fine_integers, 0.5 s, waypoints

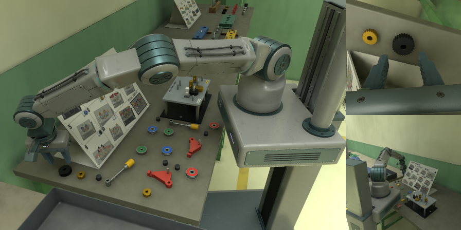R 720 127 71, 0 -20 -98, 100 2 -1, 44. Base. Camera 374 745 677, -3 -81 -58, -100 4 -1
72014,12692,7095,20984,21340,-2189,4386,0,0,0

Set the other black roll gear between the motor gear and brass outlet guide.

71941,11802,1524,20256,21977,-2130,5385,-5,0,4
